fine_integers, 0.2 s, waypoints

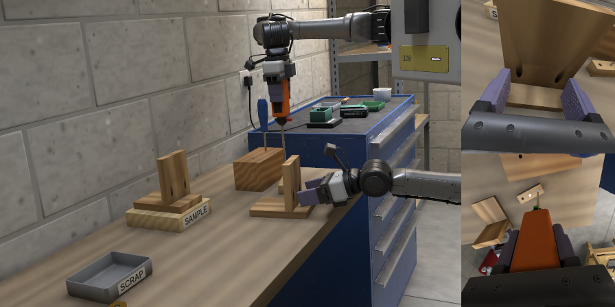R 451 -159 272, -1 0 -100, -74 -68 0, 42. L 493 74 53, 75 -62 -25, -63 -77 0, 74. Base. Camera 1027 1216 471, -28 -93 -23, -95 31 -10
45074,-15881,27199,-28754,12630,97,4183,49317,7432,5276,20694,-7387,16096,7397,0,0,0

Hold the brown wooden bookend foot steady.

45073,-15879,26799,-28767,12638,68,3203,49331,7430,5279,20694,-7387,16096,7397,0,0,-1
